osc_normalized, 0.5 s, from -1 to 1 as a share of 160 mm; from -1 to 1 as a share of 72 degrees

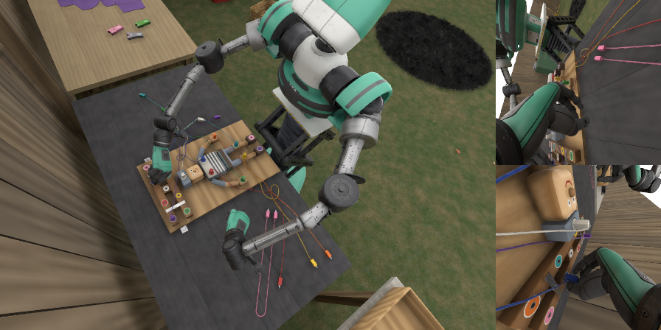R 681 -53 50, 71 1 -70, -1 100 1, 9, tips 22 29 125, 21 63 127, 5 43 115, -9 33 67, -20 34 60. L 519 256 67, 17 -41 -90, 92 39 0, 9, tips 21 -30 124, 21 -63 125, 5 -44 116, -9 -33 67, -20 -34 60. Base. Camera 671 409 928, -34 -33 -88, -83 55 12

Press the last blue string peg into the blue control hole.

[0.000, 0.002, -0.024, 0.000, 0.000, 0.000, 0.77, -0.007, 0.006, 0.000, 0.001, -0.010, -0.007, -0.015, 0.039, 0.031, 0.000, 0.000, 0.000, 0.000, 0.000, 0.000, 0.000, 0.000, 0.000, 0.000, 0.000, 0.000, 0.81, 0.000, 0.000, 0.000, 0.000, 0.000, 0.000, 0.000, 0.000, 0.000, 0.000, 0.000, 0.000, 0.000, 0.000, 0.000, 0.000, 0.000, 0.000]
